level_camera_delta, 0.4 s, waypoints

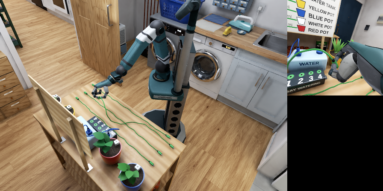R -254 860 868, -18 80 -57, -94 -30 -13, 3, tips 18 33 106, 19 58 108, 6 45 63. Base. Camera 1038, 3 69 73, 100 -4 0

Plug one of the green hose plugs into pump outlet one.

R538554377458501474497t501507496i501492496m500500500 B500500500
